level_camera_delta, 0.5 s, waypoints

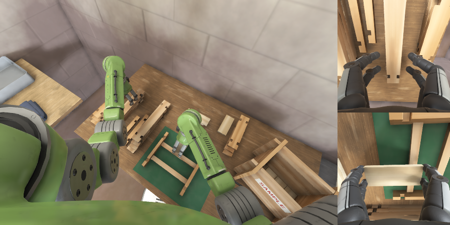R 82 780 265, 1 100 1, -57 1 -82, 126, tips 18 -72 147, 18 70 147, -18 71 147, -18 -72 147. L -238 734 511, 0 100 0, -84 0 54, 61, tips 18 39 146, 18 -39 147, -18 -39 147, -18 39 147. Base. Head 13 60. Camera 844, 0 87 50, 100 0 0

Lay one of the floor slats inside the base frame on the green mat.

R402508449499501501486t500512503i500481504m500481504r500521505 L500500500500499500501t500500500i500499500m500499500r500501500 B500500500 E497499
